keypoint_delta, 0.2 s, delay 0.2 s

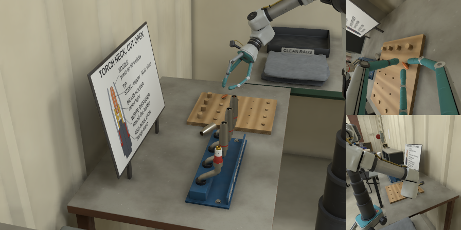R 202 803 1722, -58 57 -58, 40 82 40, 24, tips 0 -19 199, 16 9 200, -16 9 200. Base. Camera 869, -1 48 88, 100 2 0

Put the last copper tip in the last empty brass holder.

R497513481502504501499496497i500500500m500500500 B500500500
